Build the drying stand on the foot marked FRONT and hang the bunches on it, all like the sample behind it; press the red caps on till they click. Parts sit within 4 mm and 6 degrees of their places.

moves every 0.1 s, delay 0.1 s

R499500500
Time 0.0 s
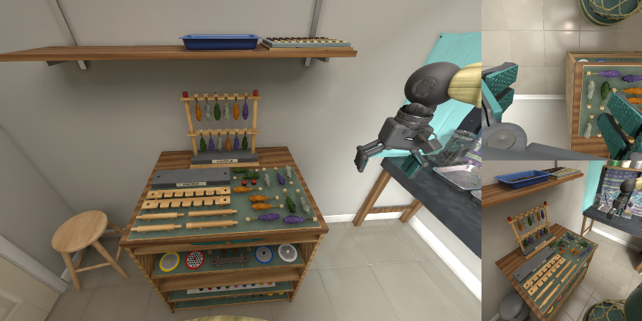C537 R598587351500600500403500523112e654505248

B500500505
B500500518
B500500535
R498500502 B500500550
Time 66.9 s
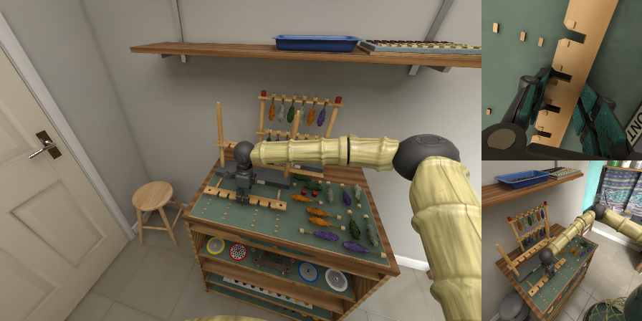C537 R502656391500600499528501596043e606568339

R500467502501500499500
R501458505501499498500e499478497
R502451509502498497500e499475496
R504449513
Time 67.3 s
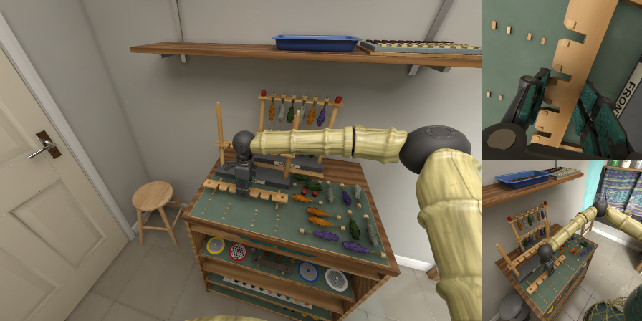C537 R503643392501600501528499596043e607561338

R505447515502499498500
R505447516502500498500
R505447517503500499500
R505448518503500499500
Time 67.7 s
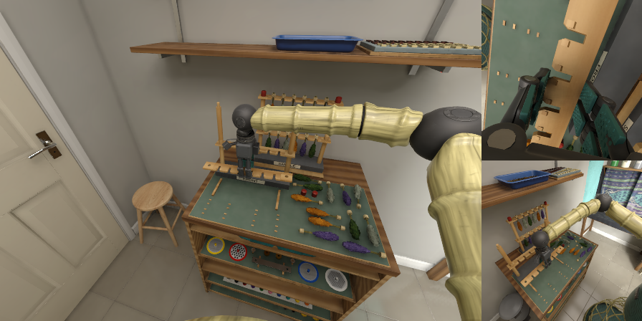C537 R505618399504600504526495596043e605546335

R506449519503500499500
R505448519503500500500e495480495
R505449519503501500500e494482496
R506449519503501500500
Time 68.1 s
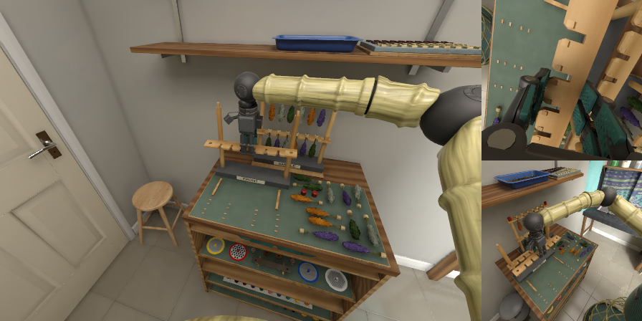C537 R508598406505600508526491596043e604538333

R506449519503500500500
R505450519503501500500
R504456517503501500500
R503465515503501500500
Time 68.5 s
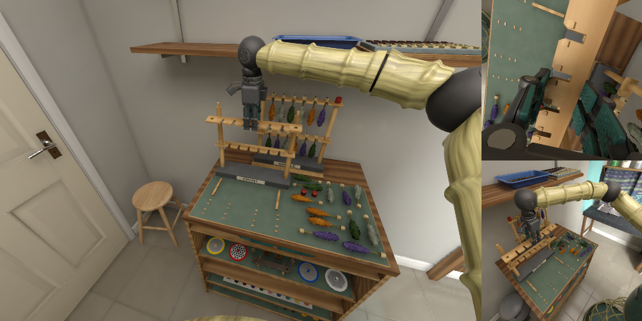C537 R510576415504599512527488595043e599530331

R502475510
R502485506
R501493503
R500498501501500500500
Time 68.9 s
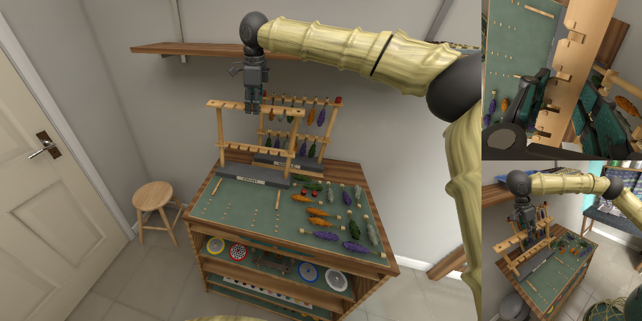C537 R512565419505599514528485595043e596525330

hold
hold
R501499505
R503499512
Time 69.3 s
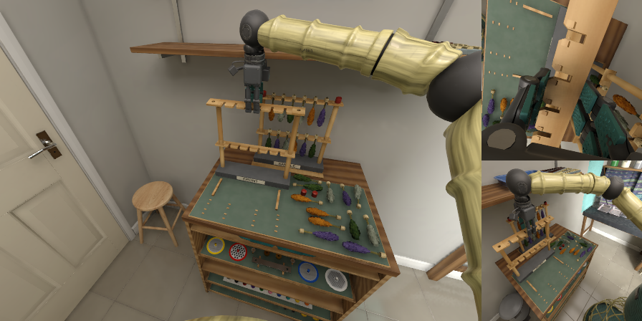C537 R512564420505599515528484595043e596525330

R505500518
R506501521
R505502517
R503503512
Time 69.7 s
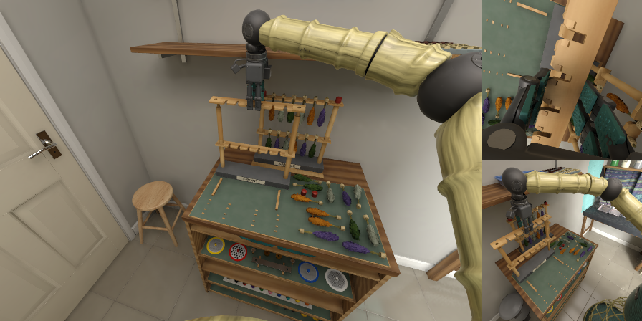C537 R514564428504599514528485595043e592527333

R502504506
R501505502
R500507500501500500500
R500508499
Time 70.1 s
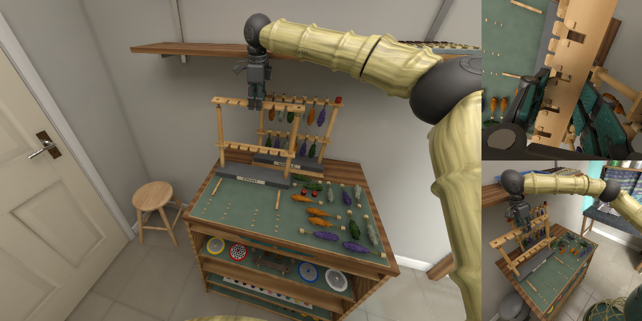C537 R515566430504599515528485595043e592528333

R500509500
R500510500
R499508500
R498506500
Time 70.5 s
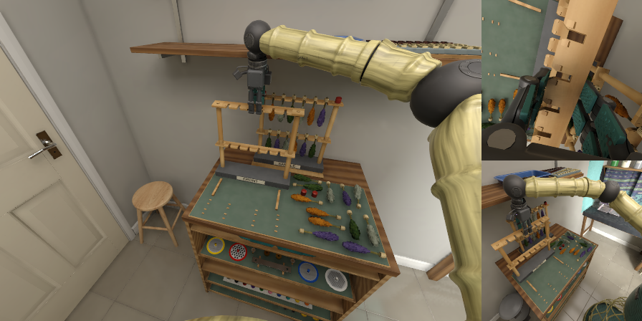C537 R515571430506599515528484595043e592529334

hold
hold
hold
hold
